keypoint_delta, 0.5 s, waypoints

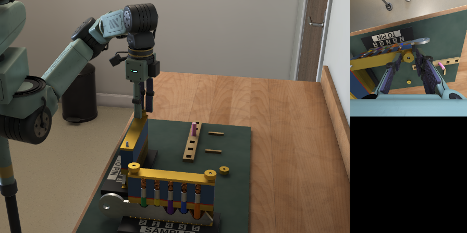R -81 579 1231, 0 100 0, 34 0 94, 35. Base. Camera 744, 1 44 90, 100 -2 0

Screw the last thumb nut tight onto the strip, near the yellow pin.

R521473492514501498489501504 B500500500
